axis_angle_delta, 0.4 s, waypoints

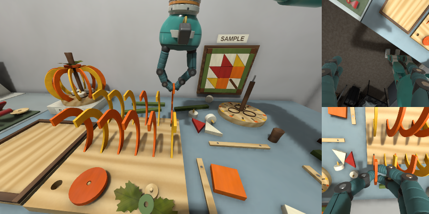R 437 -196 147, 11 0 -99, 44 90 5, 0, tips 0 -8 145, 12 10 145, -12 8 146. L 299 371 317, 1 0 -100, 0 -100 0, 126, tips 0 75 145, 12 -74 147, -12 -74 147. Base. Head -25 29. Camera 190 -39 234, 79 -37 -48, -43 -90 0

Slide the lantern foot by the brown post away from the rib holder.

right position: 0.0 0.0 -0.9; rotation: 0.41 0.91 -0.01 0.5; thumb: 0.0 1.4 -0.7; index: 0.0 -1.2 -0.5; middle: 0.0 -1.3 -0.6
left position: 0.1 0.0 0.0
base: 0.0 0.0 0.0
